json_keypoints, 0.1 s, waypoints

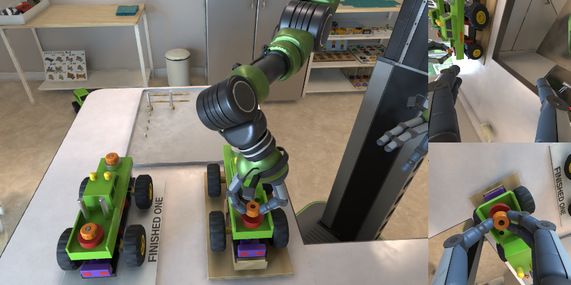R 657 33 1090, 2 -3 -100, 55 -84 4, 19, tips 0 -17 143, 12 20 145, -12 18 145. L 298 142 1100, 65 -24 -72, -68 25 -69, 126, tips 0 75 145, 12 -74 147, -12 -74 147. Base. Camera 965 287 1567, -49 -61 -63, -78 63 0
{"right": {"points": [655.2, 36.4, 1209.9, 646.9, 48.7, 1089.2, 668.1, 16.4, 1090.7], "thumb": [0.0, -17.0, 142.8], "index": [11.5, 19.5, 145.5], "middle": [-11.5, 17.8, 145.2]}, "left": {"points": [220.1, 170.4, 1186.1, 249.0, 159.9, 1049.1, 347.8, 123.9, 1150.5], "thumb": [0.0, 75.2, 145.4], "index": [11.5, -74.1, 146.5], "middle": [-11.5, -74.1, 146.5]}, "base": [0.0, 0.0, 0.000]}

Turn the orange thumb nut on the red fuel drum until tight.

{"right": {"points": [656.8, 37.2, 1210.5, 655.8, 44.4, 1090.1, 657.8, 20.9, 1091.0], "thumb": [0.0, 9.0, 129.8], "index": [11.5, -5.3, 134.7], "middle": [-11.5, -3.2, 136.2]}, "left": {"points": [220.0, 169.5, 1186.3, 249.0, 159.3, 1049.2, 347.8, 123.5, 1150.6]}, "base": [0.1, -0.1, -0.001]}
